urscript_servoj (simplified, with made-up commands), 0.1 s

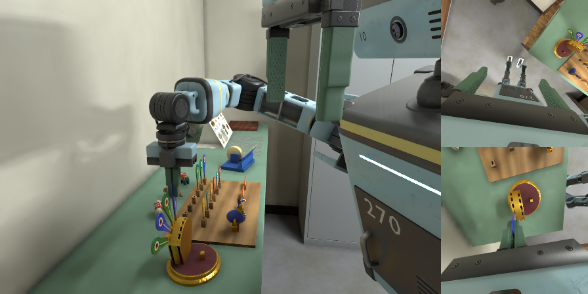R joints 135 53 -111 101 105 -86 -24, 489 -301 213, 1 2 -100, -93 36 0, 3. L joints 150 23 -80 88 -50 114 -103, 365 94 486, 0 0 -100, 0 -100 0, 110. Torso joints 463. Base. Camera 503 379 525, -18 -94 -28, -98 20 -1
right: servoj([2.3582, 0.9241, -1.9381, 1.7627, 1.8373, -1.5041, -0.4235])
right: rq_move(248)
left: servoj([2.6181, 0.4042, -1.3976, 1.5350, -0.8775, 1.9854, -1.7964])
left: rq_move(0)
set_torso([0.463])
set_base([0.000, 0.000, 0.0000])

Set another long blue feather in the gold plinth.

right: servoj([2.3578, 0.9220, -1.9375, 1.7631, 1.8376, -1.5036, -0.4211])
right: rq_move(195)
